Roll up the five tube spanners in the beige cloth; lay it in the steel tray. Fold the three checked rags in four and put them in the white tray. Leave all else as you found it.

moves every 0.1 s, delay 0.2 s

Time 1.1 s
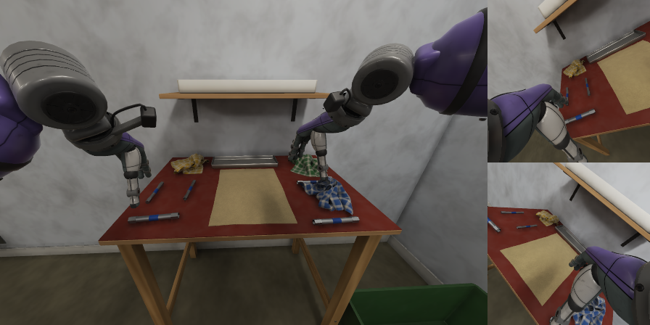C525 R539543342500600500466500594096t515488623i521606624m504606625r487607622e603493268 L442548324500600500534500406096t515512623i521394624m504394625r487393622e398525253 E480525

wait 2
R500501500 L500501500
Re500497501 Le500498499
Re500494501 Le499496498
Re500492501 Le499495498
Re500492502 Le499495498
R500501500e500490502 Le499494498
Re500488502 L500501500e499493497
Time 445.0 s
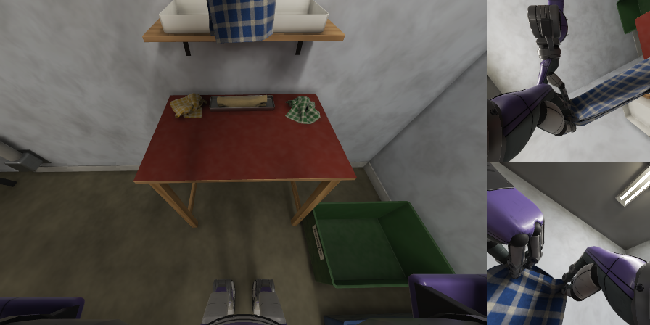C554 R513461367501522597519404522000t515539624i526548625m504548626r487547622e578492294 L487462367534517592406500535000t515460625i525448626m505448628r487453622e417505298 E500554

L500497501
hold
hold
hold
E500495
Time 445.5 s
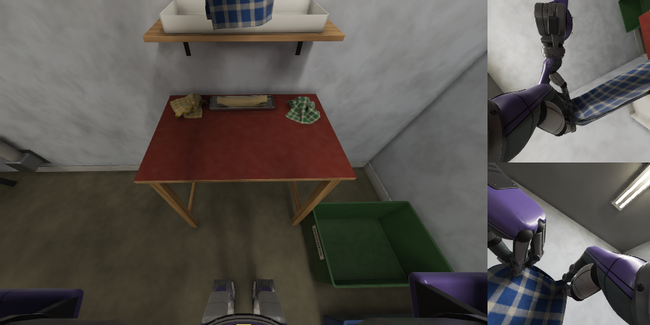C554 R513454368500517599520403517000t515539624i526548625m504548626r487547622e578491293 L488454368534517592406500534000t515460625i525448626m505448628r487453622e420500298 E500554

E500474
E500441
E500408
E500387
E500386
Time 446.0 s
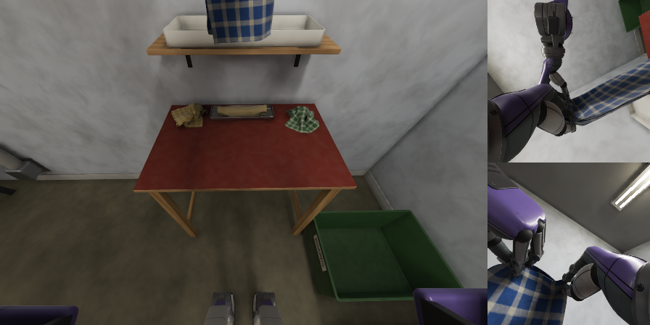C550 R513456367500517599520403517000t515539624i526548625m504548626r487547622e578493292 L488456367534517593406500534000t515460625i525448626m505448628r487453622e420502297 E500550

E500405
E500439
hold
hold
hold
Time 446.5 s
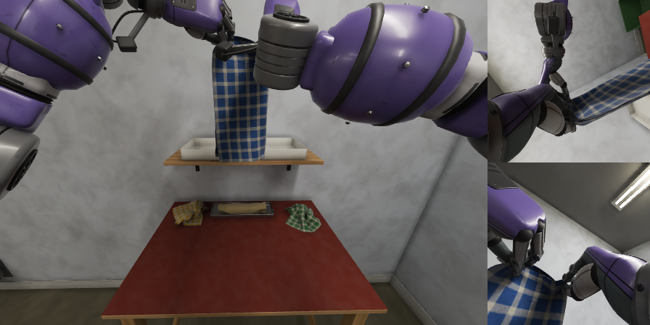C520 R513468362500517599520403517000t515539624i526548625m504548626r487547622e578505288 L487468362534517593406500534000t515460625i525448626m505448628r487453622e420514292 E500519

hold
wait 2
B501500500
B507500500
B517500500
B529500500
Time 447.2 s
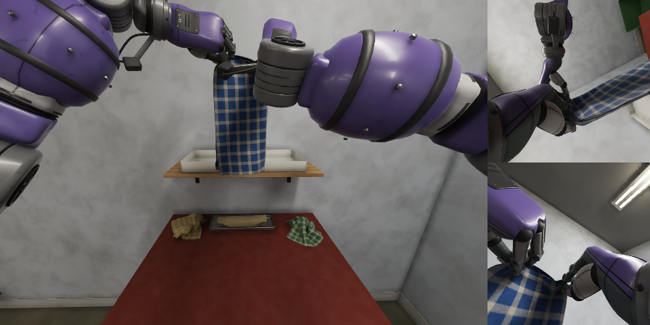C517 R513469362500517599520403517000t515539624i526548625m504548626r487547622e578506288 L487469362534517593406500534000t515460625i525448626m505448628r487453622e420515291 E500517

B541500500
B552501501
B560501501
B565501501
B568500500
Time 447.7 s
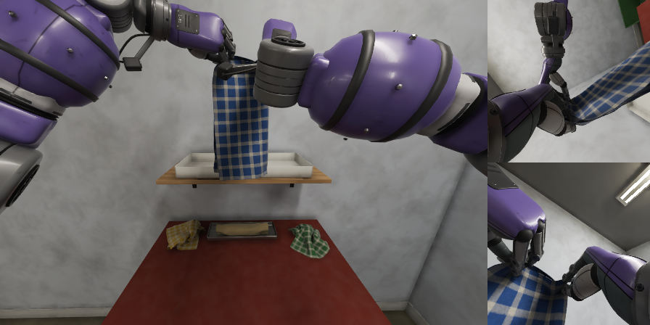C517 R513469362500517599520403517000t515539624i526548625m504548626r487547622e577506285 L487469362533517593406500534000t515460625i525448626m505448628r487453622e420515289 E500517

B566500500
B565500501
B560501501
B553501501
B544500500
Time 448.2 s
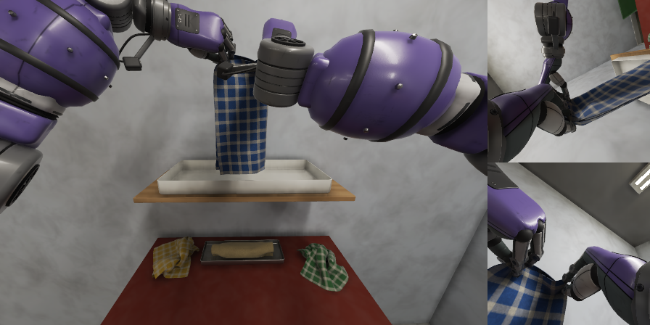C517 R513469362500517599520403517000t515539624i526548625m504548626r487547622e577506284 L487469362534517593406500534000t515460625i525448626m505448628r487453622e420515288 E500517

B532500500
B521500500
B509500500
hold
hold
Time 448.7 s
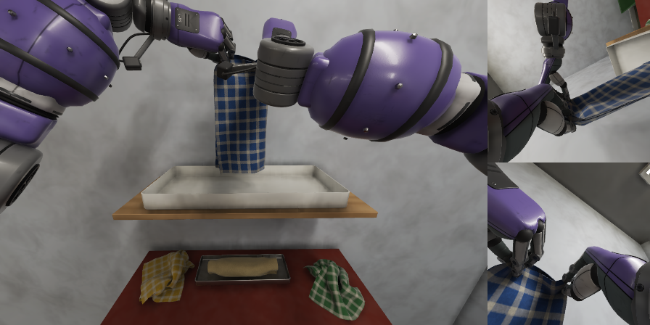C518 R513469362500517598520403517000t515539624i526548625m504548626r487547622e577506286 L487469362534517593406500534000t515460625i525448626m505448628r487453622e420515290 E500517

hold
hold
hold
hold
hold
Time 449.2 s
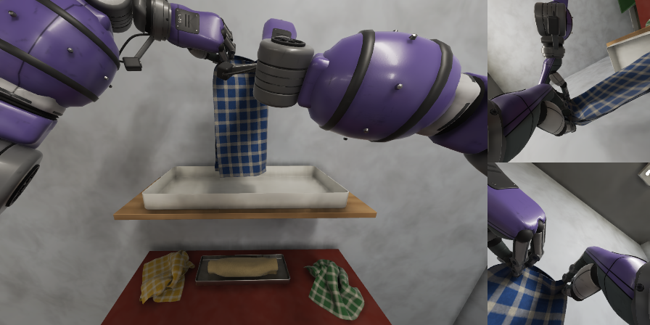C517 R513469362500517599520403517000t515539624i526548625m504548626r487547622e577506287 L487469362534517593406500534000t515460625i525448626m505448628r487453622e420515291 E500517

hold
hold
hold
hold
E500502
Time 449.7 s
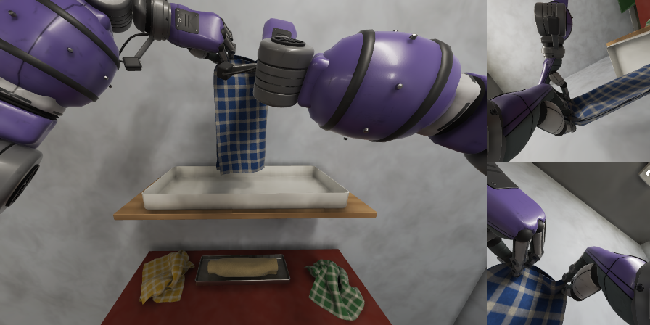C517 R513469362500517599520403517000t515539624i526548625m504548626r487547622e577506287 L487469362534517593406500534000t515460625i525448626m505448628r487453622e420515291 E500517

E500509
E500513
E500512
hold
hold
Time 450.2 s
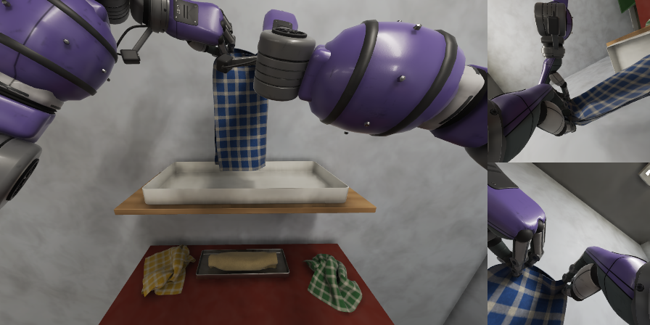C519 R513468362500517599520403517000t515539624i526548625m504548626r487547622e578505288 L487468362534517593406500534000t515460625i525448626m505448628r487453622e420514291 E500519

hold
hold
hold
hold
hold
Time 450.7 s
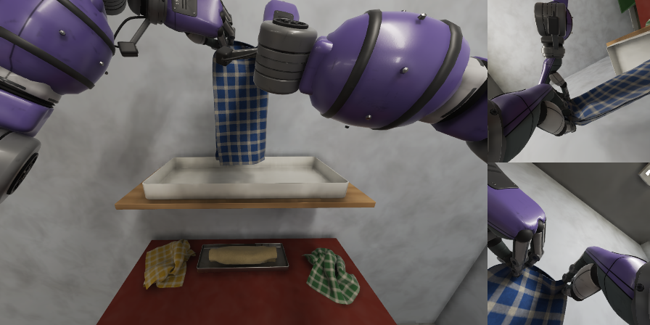C520 R513468362500517599520403517000t515539624i526548625m504548626r487547622e578505288 L487468362534517593406500534000t515460625i525448626m505448628r487453622e420513292 E500520

hold
hold
R501501505 L501501505
R503502511500500499500 L502502511
R504504519 L504503519500499500500
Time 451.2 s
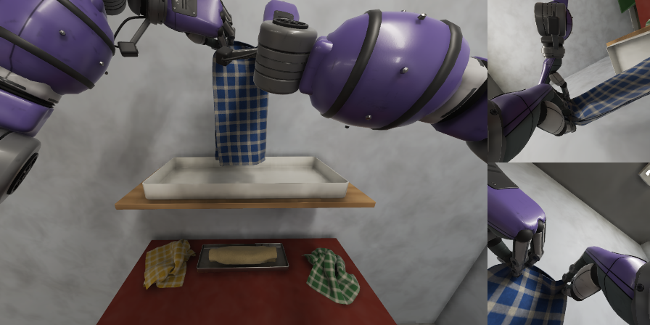C520 R513468362500517599520403517000t515539624i526548625m504548626r487547622e578505288 L487468362534517593406500534000t515460625i525448626m505448628r487453622e420513292 E500520

R505504524500500498500 L505504524
R506505526500500498500 L506504526500499500500
R506505526500500498500e497504503 L506504526500499500500
R505505525500499498500e496503503 L505505525
R504506524e495504504 L504506525500498500500
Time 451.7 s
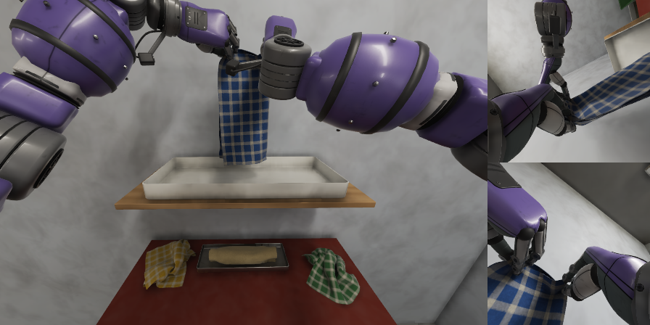C520 R515470373501517598517403517000t515539624i526548625m504548626r487547622e577508289 L490469373533517593406500533000t515460625i525448626m505448628r487453622e427512294 E500520

R503510524499500499500 L502510525
R501512523498500499500 L501512524
R500513522498500500500 L500513522501499500500
R500514521498500500500 L501513521
R501511518498500500500 L500512518500498500500
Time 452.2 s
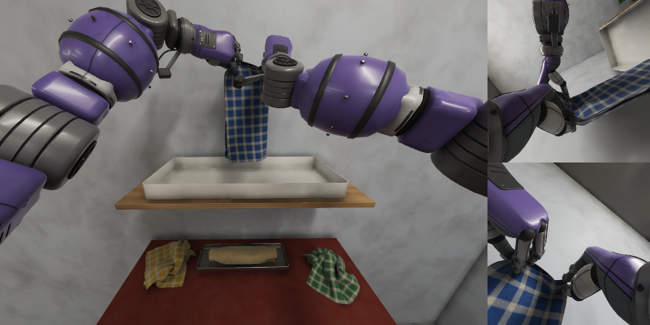C520 R517474386500520598515403519000t515539624i526548625m504548626r487547622e573510292 L491474386531517593405500532000t515460625i525448626m505448628r487453622e438509295 E500520

R500508512 L501508512
R500504506 L500505507
hold
hold
hold
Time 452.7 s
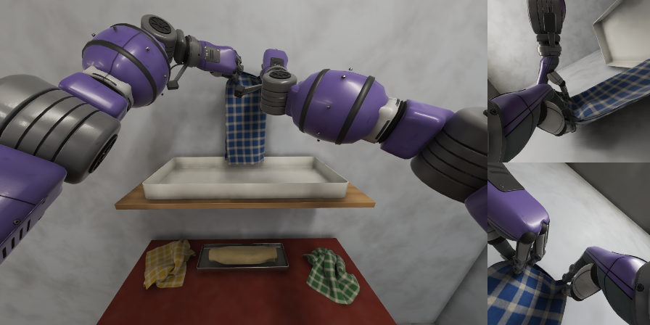C520 R517479393500522598515403521000t515539624i526548625m504548626r487547622e570514295 L491479393530517594405500530000t515460625i525448626m505448628r487453622e446507295 E500520

hold
hold
R500504500499500500500e501497499 L500504500
R500509499498500500500 L500509499
R500514498497500500500 L499516499
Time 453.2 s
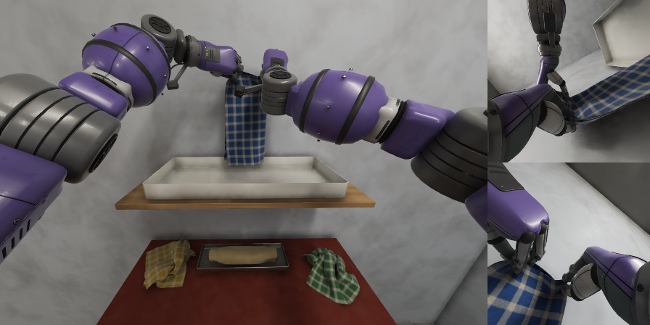C520 R517479393500522598515403521000t515539624i526548625m504548626r487547622e570514295 L491479393529517594405500530000t515460625i525448626m505448628r487453622e446507295 E500520

R499517497496500500500 L499518497
R499518494495500500500 L499519493499500501500
R500517490496500500500 L500517489497500501500
R501516486496500500500 L500515486497500501500
R501516485496500500500 L500516485497501501500
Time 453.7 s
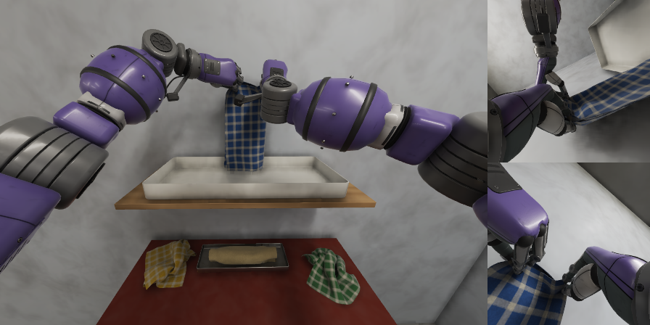C520 R517487390500528596515405528000t515539624i526548625m504548626r487547622e572515294 L491487390529518594404500529000t515460625i525448626m505448628r487453622e436517298 E500520

R500515485496500500500e509499496 L500516485497501501500
R499515485496500500500 L500515485497500501500
R500514485496500500500 L500515484
R500514484495500500500 L500515483498500500500
R500513484495500500500 L500515484497501501500
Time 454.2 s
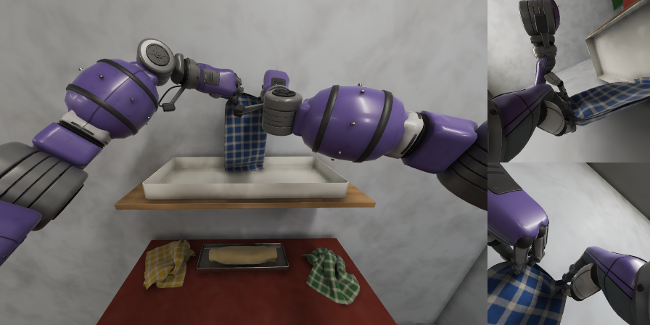C520 R517495383500534594515407534000t515539624i526548625m504548626r487547622e578516292 L491495383529523593404500529000t515460625i525448626m505448628r487453622e426525297 E500520

R500514484496501500500 L500514484497501501500
R500515485495501500500 L500514485497500501500
R500515485495500500500e507499496 L500515485497500501500
R500514485495500499500 L500514485497500501500
R500515485494500499500 L500515484496500501500
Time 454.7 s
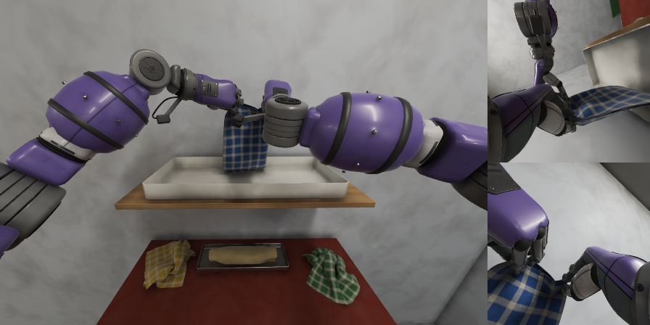C520 R517503374500542591516410541000t515539624i526548625m504548626r487547622e582518291 L491503374528528592404500529000t515460625i525448626m505448628r487453622e418531295 E500520

R500514485494500500500 L500515484496500501500
R500515485494500500500 L500516485496501501500
R500515485494500500500 L500515485497501501500
R500515485494500500500 L500515485497500501500
R500515485494500500500 L500515485497500501500
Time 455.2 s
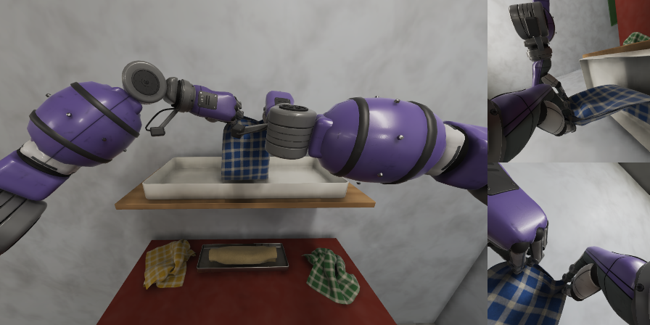C520 R517511366501551586515415550000t515539624i526548625m504548626r487547622e585518289 L491511366528534590405500530000t515460625i525448626m505448628r487453622e411535292 E500520

R500515485494500500500e503499498 L500515485497500501500
R500515486495500500500e503499498 L500515485497500501500
R500514487495500500500e501501499 L500514486497500501500
R500511489495500500500e501501499 L500511488498500501500
R500508491e501500499 L500509492498500501500
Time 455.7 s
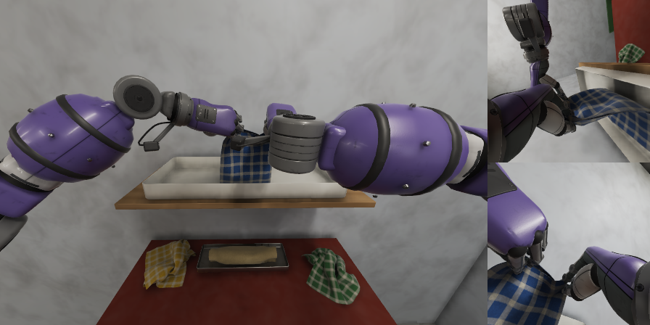C520 R517519358500559581515420558000t515539624i526548625m504548626r487547622e587518288 L491519358527539588405500530000t515460625i525448626m505448628r487453622e406538289 E500520

R500505495498500500500 L500506496
hold
hold
L500500500
hold
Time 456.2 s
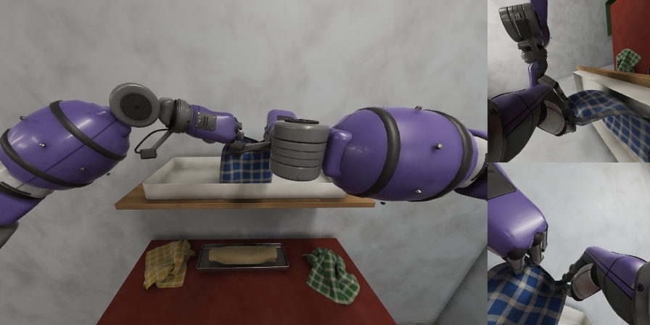C520 R517522355500562578515423561000t515539624i526548625m504548626r487547622e588519288 L491523355527541587404500529000t515460625i525448626m505448628r487453622e404539287 E500520

R500501502499500500500 L500501502499500500500
R499502507497500500500 L499502506498500500500
R499504513495500500500 L499504512496500501500
R498506519492500500500 L498505518495500502500
R498507522491500500500 L499506521494499502500
R498507523490500500500 L498507523493498502500
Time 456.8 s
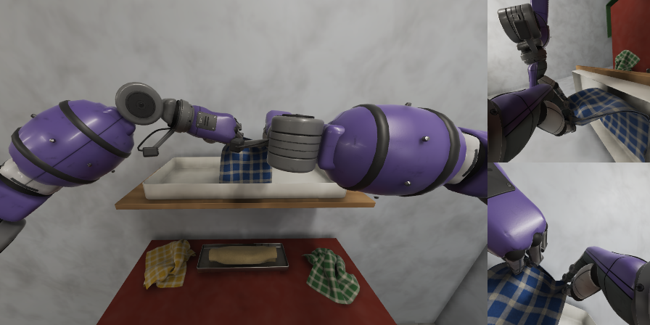C520 R517524359500566575515426566000t515539624i526548625m504548626r487547622e587519289 L491524359527545585404500530000t515460625i525448626m505448628r487453622e406539288 E500520

R498508522491500500500e490498505 L499508522493499502500
R499509521491500500500e491498504 L499510521493499502500
R500511520491500500500e491500505 L499512519494499502500
R500512520491500500500e491502505 L500512519494498502500
R500515520492500500500e490504506 L501514519494498502500
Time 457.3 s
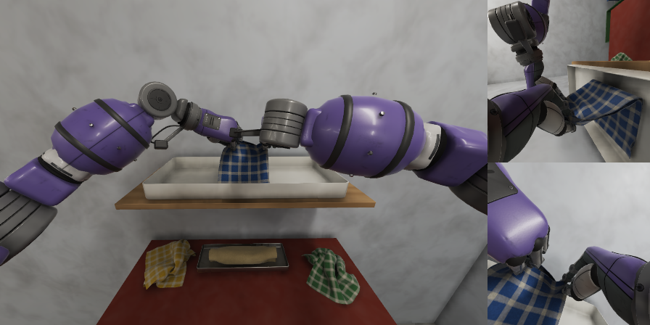C520 R516529370500578562515438577000t515540624i526548625m504548626r487547622e582519291 L490529370523556580404500528000t515460625i525448626m505448628r487453622e413537293 E500520

R500513519493500500500 L500512519494498502500
R500515518492500500500 L500515518494499502500
R500515518492500500500 L500515518494499502500
R500516517493500500500 L500516517494498502500
R500518515494500500500 L501517515494498502500
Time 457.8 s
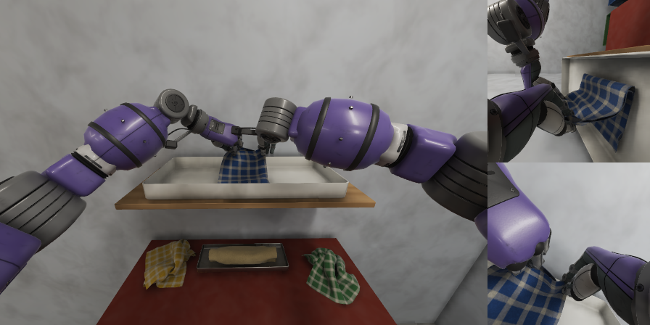C520 R516536379500587549515451586000t515540624i526548625m504548626r487547622e576521295 L490536379520565573403500526000t515460625i525448626m505448628r487453622e422536297 E500520

R500518514494500500500 L501518514494498501500
R501518514494500500500 L500518514494498501500
R501519513494500500500 L500519513494498502500
R500520512493500500500 L500519512493498502500
R500519510493500500500 L501518510494498502500
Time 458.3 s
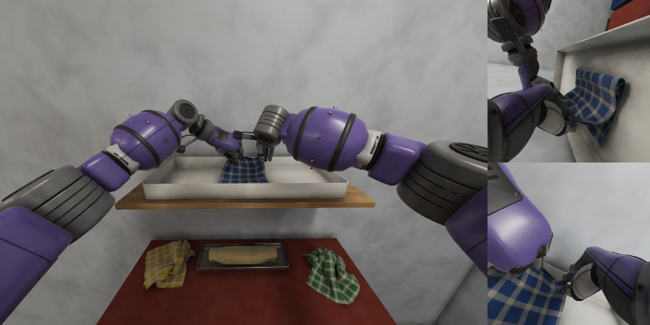C520 R516546387500592539515462591000t515540624i526548625m504548626r487547622e570524297 L490546387516573566403500523000t515460625i525448626m505448628r487453622e432534300 E500520

R500515507495500500500e491502503 L500514507495498501500
R500510504497500500500 L500510504497499501500
R500504502498500500500 L500505502
hold
hold
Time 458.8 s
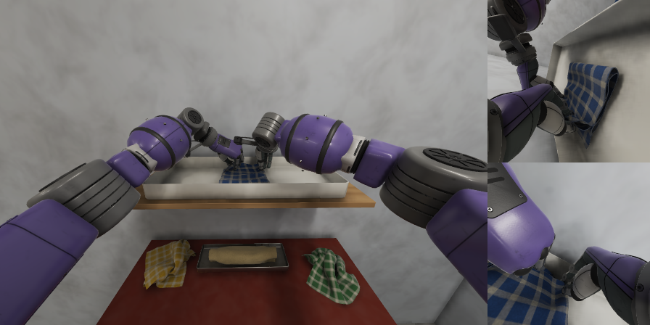C520 R516554390500595530515470594000t515540624i526548625m504548626r487547622e565526299 L490554390513579560402500521000t515460625i525448626m505448628r487453622e442533302 E500520

L499500500
R501500500t502515494i494493497m501498497r500504500 L498500500t502483493i496510496m499506495r500496501
R501499500t501501498i495505500m500508499r500512501 L497500500t501500498i497497499m498492499r500488501
R501499500t500490500i497514500m500515499r500515500 L496499500t500513499i497485500m499488497r499479500
R502499500t502487501i499514500m500515500 L496499500t501517500i499481500m500487498r500483499
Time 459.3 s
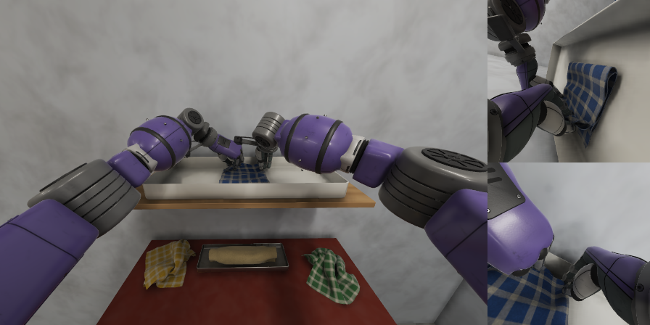C520 R516554390500596529515471594000t514541624i524550626m504550626r487549622e565526299 L490554390512579560402500521000t515460625i524447626m504447628r487451622e442533302 E500520

R501498500t502486501i499515499r500509500 L497499500t500517500i498484499m501487498r500489499
R501498499t501494501i499508500m500504500r500505500 L497499500t500508500i499494499m500493500r501495500
Ri499502500 L496499500t500502500
R501499500t500501500 Lt500499500
Ri500498500 L498500500i500501500
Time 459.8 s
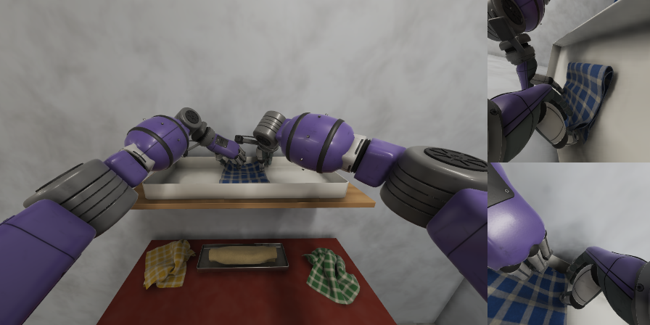C520 R516553390500596529515471594024t515527624i521567625m504565625r487565622e565526299 L488553390512579560402500521032t515477624i521429625m504430625r488431622e441533302 E500520

hold
hold
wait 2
R502496499 L495498500
R504491499 L490496499
R506484496 L485492497
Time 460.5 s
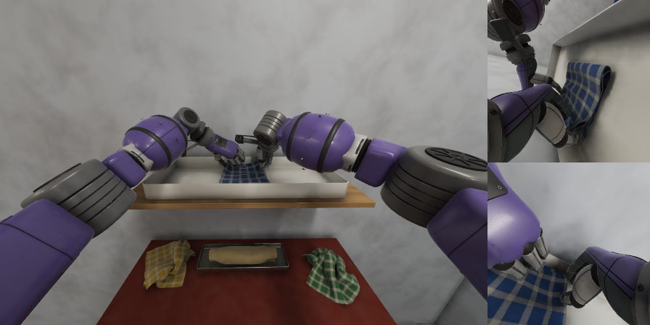C520 R516553390500596529515471594022t515528624i521565625m504565625r487566622e566526299 L487553390512579560402500521030t515476624i521431625m504430625r488430622e440533302 E500520

R507481494 L484488494
R508480491 L486483492
R508480489 L490480490
R508481488 L492478489499500500500
R507482487 L493478488
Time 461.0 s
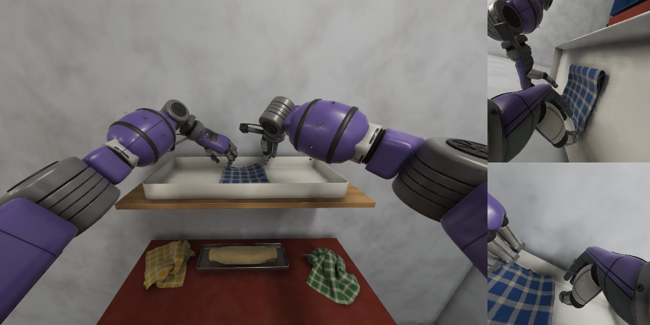C520 R520544387500596529515471594022t515528624i521565625m504565625r487566622e569523298 L480547388512579560402500520030t515476624i521431625m504430625r488430622e435531301 E500520

R506482486e511488493 L494479486
R506482484 L494480484
R506483484 L494482483
R506483484 L495480483
R507484484 L495481483
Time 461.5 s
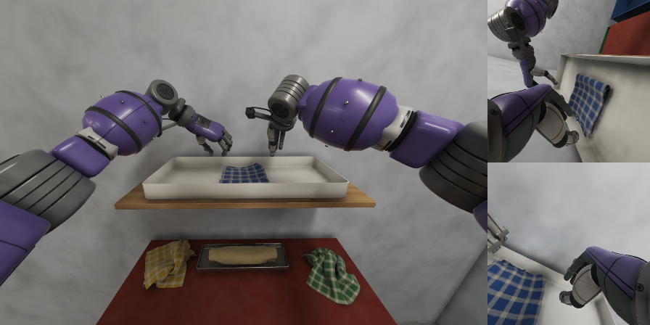C520 R523534379500596529515471594022t515528624i521565625m504565625r487566622e574517294 L476536380512580559402500520030t515476624i521431625m504430625r488430622e427528298 E500520

R506484484 L495482483
R506484484 L494482483
R506485484 L494482484
R505487487 L496485486
R504490490 L497490490
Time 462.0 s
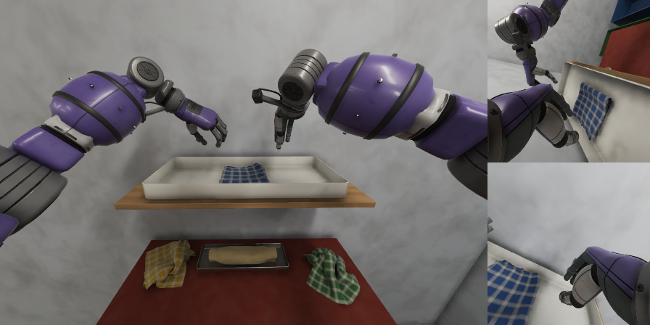C520 R527526371500596530515471594022t515528624i521565625m504565625r487566622e579514291 L474526371512580559402500520030t515476624i521431625m504430625r488430622e420525295 E500520

L499495495
R501498499
hold
hold
L496500491
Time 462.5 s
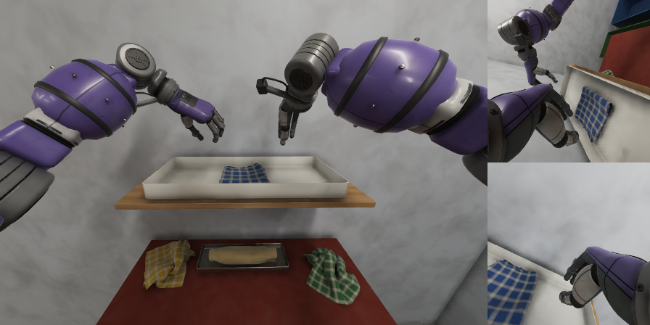C520 R528522367500596529515471594022t515528624i521565625m504565625r487566622e582512289 L473522368512580559402500520030t515476624i521431625m504430625r488430622e417524293 E500520

L491500480
L484500468
L480500460
L479500455
L479501454
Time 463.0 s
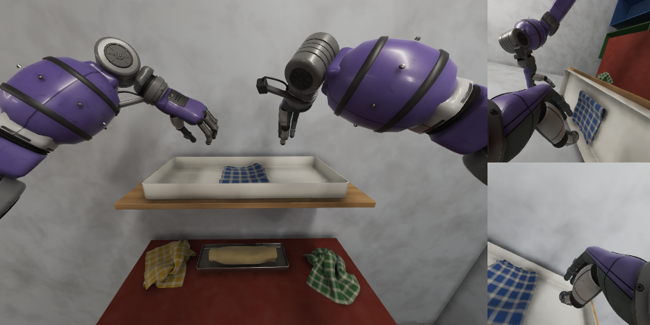C520 R528522367500596529515471594022t515528624i521565625m504565625r487566622e582512289 L469522360512579560402500520030t515476624i521431625m504430625r488430622e410526290 E500520

L479502456
L477504457
L475509459
L473514461
L472518462
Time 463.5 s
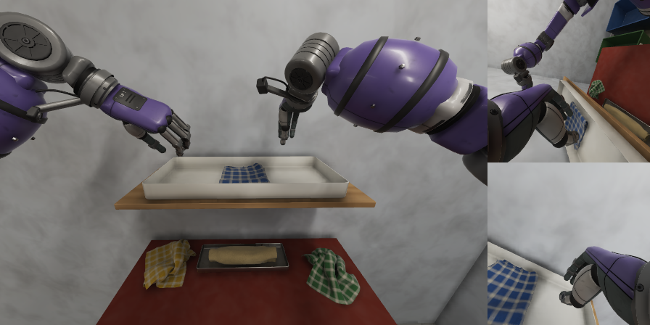C520 R528522367500596529515471594022t515528624i521565625m504565625r487566622e582512289 L457523335512579560402500520030t515476624i521431625m504430625r488430622e392531275 E500520

L471519463
L471519463
L472519464
L474522467
L475525471500499500500
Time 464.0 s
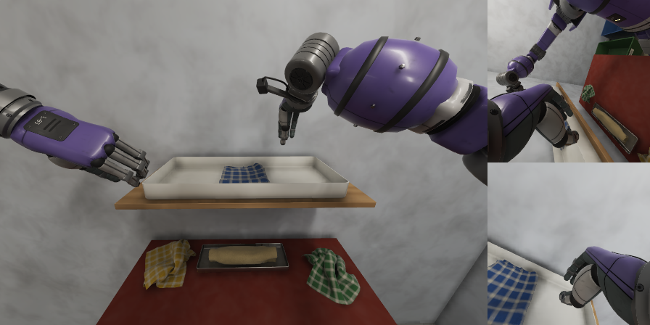C520 R528522367500596529515471594022t515528624i521565625m504565625r487566622e582512289 L442533316512579560402500520030t515476624i521431625m504430625r488430622e378537252 E500520

L481533481501497499500
L486542491501496498500
L490547498501495497500
L491549500501494497500
L492549501502494497500
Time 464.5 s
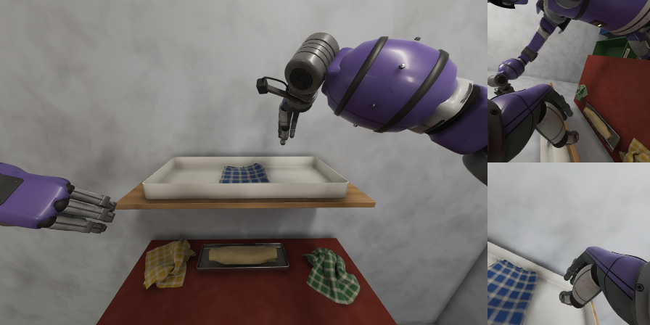C520 R528522367500596529515471594022t515528624i521565625m504565625r487566622e582512289 L432550305511578561401502516030t515476624i521431625m504430625r488430622e373534222 E500520

L491550501502495497500e502498482
L491550500502495497500e502501489
L492548501502494497500e501502494
L492550501502494497500e500504498
L492546500502495497500
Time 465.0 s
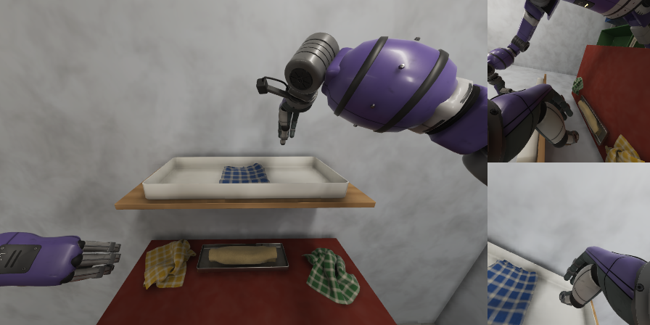C520 R528522368500596529515471594022t515528624i521565625m504565625r487566622e582512289 L427576306509575565400507506030t515476624i521431625m504430625r488430622e374531210 E500520

L493539500501496498500
L495528500501496499500
L497516500
hold
hold
